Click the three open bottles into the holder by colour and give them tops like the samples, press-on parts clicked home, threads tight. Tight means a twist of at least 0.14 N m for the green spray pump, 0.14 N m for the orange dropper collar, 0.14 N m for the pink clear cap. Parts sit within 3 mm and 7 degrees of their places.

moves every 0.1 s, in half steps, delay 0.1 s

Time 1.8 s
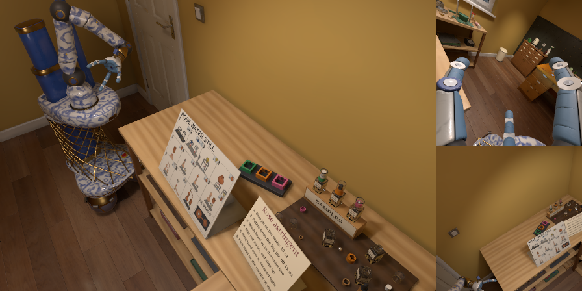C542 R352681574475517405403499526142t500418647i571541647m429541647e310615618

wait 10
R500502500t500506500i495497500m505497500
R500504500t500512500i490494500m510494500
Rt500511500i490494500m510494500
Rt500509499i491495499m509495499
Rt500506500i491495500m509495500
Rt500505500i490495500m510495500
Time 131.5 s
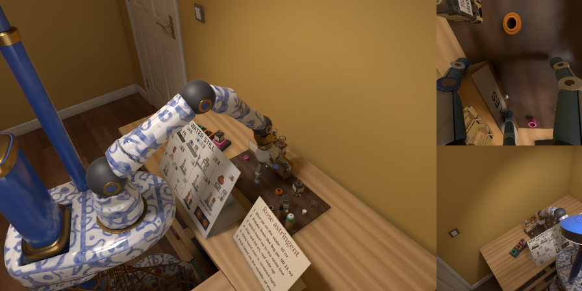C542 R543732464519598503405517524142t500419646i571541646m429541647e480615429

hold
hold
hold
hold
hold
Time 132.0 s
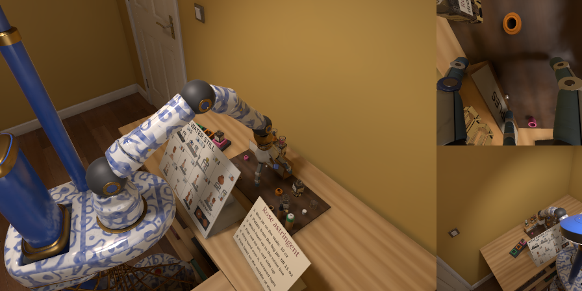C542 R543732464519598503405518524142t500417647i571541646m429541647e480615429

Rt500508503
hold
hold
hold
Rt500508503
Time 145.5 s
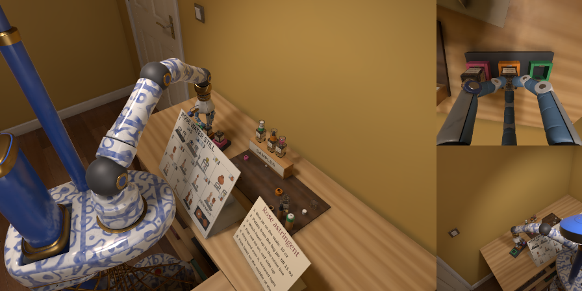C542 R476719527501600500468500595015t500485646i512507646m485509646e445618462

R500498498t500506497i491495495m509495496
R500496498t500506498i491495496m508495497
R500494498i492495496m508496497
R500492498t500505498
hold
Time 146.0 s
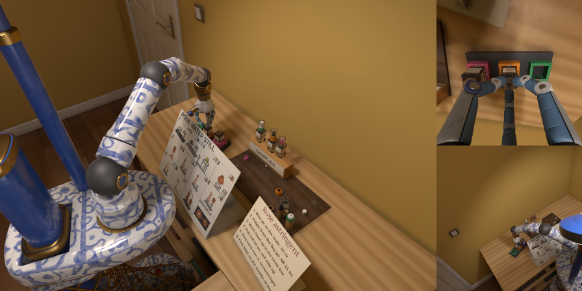C542 R476719527501600500468500595016t500485646i513508647m484510647e445617462

Ri493495496m508495496
hold
Ri493496496
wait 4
Rt500502499i496498498m504498498
Rt500499500i499500500m501500500
Ri501500500m499500500
Rt500498500i501501500m499501500
Rt500498500i502501500m498501500
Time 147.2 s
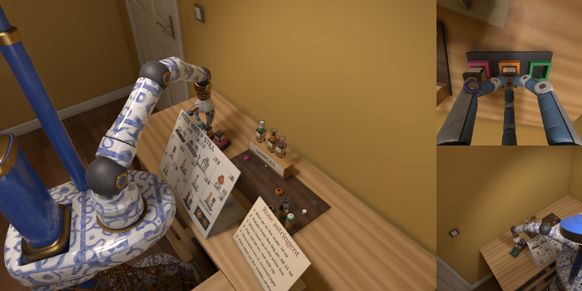C542 R476718527501600500468500595020t500484646i514508647m482511647e445617462

R500500500t500497500i503502500m497501500
Rt500491500i508505500m493504500
Rt500488500i511506499m491505499
Ri509505500m494503499
hold
hold
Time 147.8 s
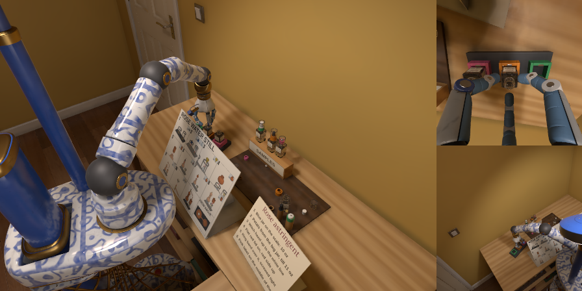C542 R476718527501600500468500595042t500471647i524514647m474515647e445617462

hold
R502484498502502500500
R508458494506504498500
R524436484512512494500
R549426469522520490500
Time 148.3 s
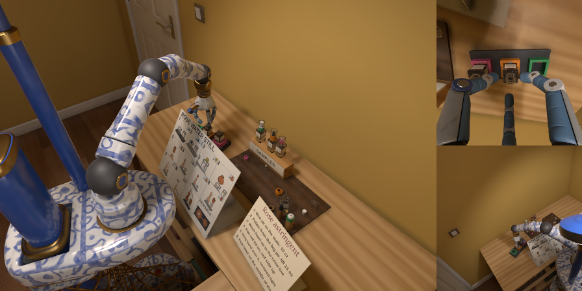C542 R478711526503600505472496596043t500470647i526515647m474515646e444610458

R573434455526526486500e495422440
R587448443526526486500e499434442
R593464436524526486500e509450446
R595474430520526486500
R595482426514526490500
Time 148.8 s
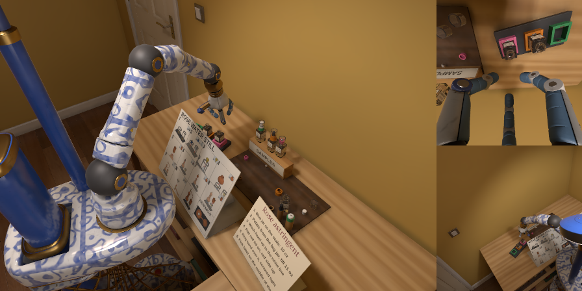C542 R501698512519595524493477597043t500470647i526515647m474515646e446595444

R593488424508524494500
R589492419504524498500
R585496415502524500500
R579498411500526502500
R574502407500526502500
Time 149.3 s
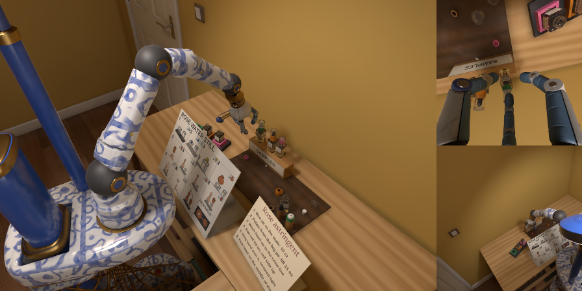C542 R524696491526594523514473595043t500470647i526515647m474515646e454592434

R570504401500524500500
R564506397500524500500
R558510395500524500500
R552514395500524500500
R548516391498524504500
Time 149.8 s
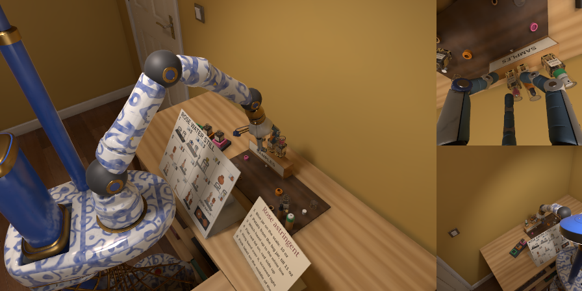C542 R541699464529594517535473590043t500470647i526515647m474515646e461592425

R542520389494526512500e532514477
R538524387492526518500e538524483
R534528389490526524500e546534485
R528536394490526528500e554546483
R524548402491528530500e562560485
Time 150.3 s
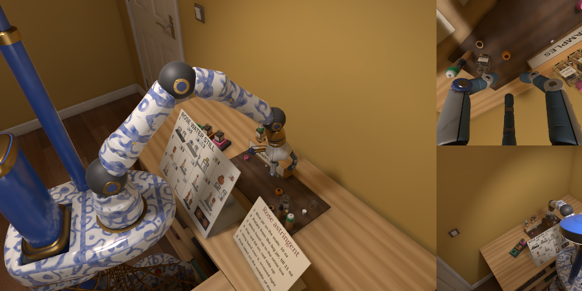C542 R550706435515599506558486580043t500470647i526515647m474515646e472599420

R519556424492524528500
R511556456494516520500
R504542480496510510500
R500520494
R500504500
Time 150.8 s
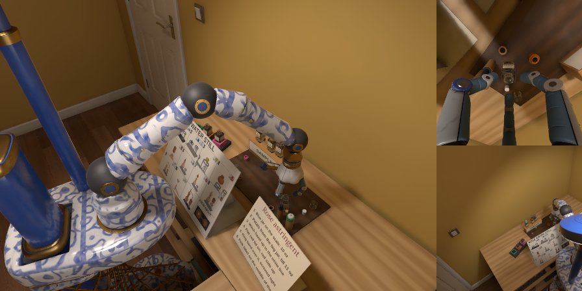C542 R552717423500600500570500572043t500470647i526515647m474515646e482611418

hold
hold
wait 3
R502510498500498500500t500505500i495497500m504498500
R504518498500496502500
R502520498t500505500i495497500m504498500
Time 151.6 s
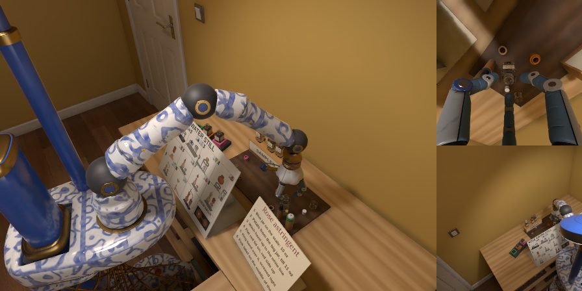C542 R552719423500600500569500573037t500474647i523513647m476514646e483613418

R500516500t500505500i495497500m504498500
R500512500t500505500i495497500m504498500
R500510500t500505500i495497500m504498500
Rt500505500i495497500m504498500
Rt500505500i495497500m504498500
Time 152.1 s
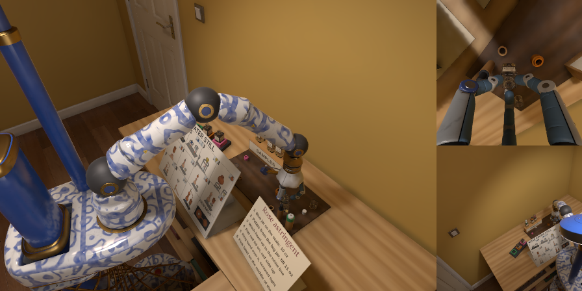C542 R552722423500600500568500573023t500481647i516509647m481511647e484615418

Rt500505500i495497499m504498500
Rt500500499i499499499m504497500
Rt500499500m504497500
Rt500506497i492495496m506496497
Rt500512496i486492493m511494494
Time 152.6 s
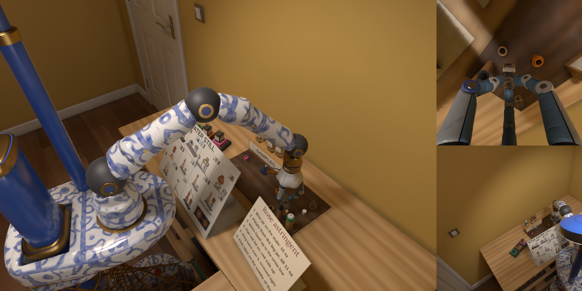C542 R552722423500600500568500573018t500482647i514508647m485508647e484614418

Rt500513495i484491492m512494493
Rt500512495
Ri487492493m512493493
hold
R500494500498498500500
